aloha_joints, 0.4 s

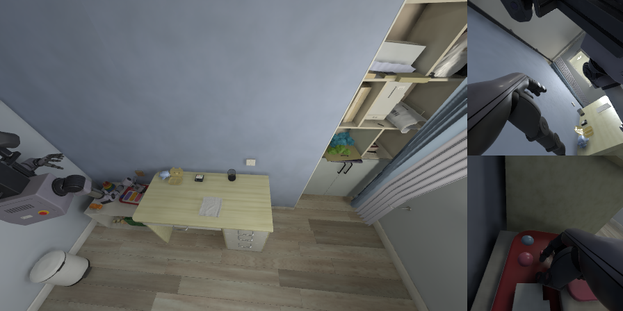R joints 9 0 52 -33 -84 156, 363 -395 506, 19 -20 -96, -77 -64 -2, 10, tips 15 29 125, 22 64 126, 5 44 75, -11 40 66, -27 38 60. L joints 29 -9 139 97 -96 -11, 322 -24 1149, -18 -82 -54, 13 53 -84, 96, tips 15 12 123, 26 -104 125, 5 -107 125, -16 -107 122, -39 -101 104. Torso joints 348. Base. Camera -893 -1089 2035, 67 -20 -71, -32 -95 -3
[0.501, -0.165, 2.426, 1.700, -1.674, -0.195, 1.00, 0.015, 0.012, 0.123, 0.026, -0.104, 0.125, 0.005, -0.107, 0.125, -0.016, -0.107, 0.122, -0.039, -0.101, 0.104, 0.158, 0.005, 0.915, -0.577, -1.472, 2.723, 0.11, 0.015, 0.029, 0.125, 0.022, 0.064, 0.126, 0.005, 0.044, 0.075, -0.011, 0.040, 0.066, -0.027, 0.038, 0.060, 0.348, 0.000, 0.000, 0.000]

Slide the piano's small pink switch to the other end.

[0.501, -0.166, 2.425, 1.700, -1.674, -0.196, 1.00, 0.015, 0.013, 0.123, 0.026, -0.106, 0.125, 0.005, -0.107, 0.125, -0.016, -0.107, 0.122, -0.040, -0.102, 0.104, 0.156, 0.009, 0.918, -0.573, -1.471, 2.720, 0.16, 0.015, 0.024, 0.125, 0.022, 0.069, 0.126, 0.005, 0.044, 0.075, -0.011, 0.040, 0.066, -0.027, 0.038, 0.060, 0.348, 0.000, 0.000, 0.000]
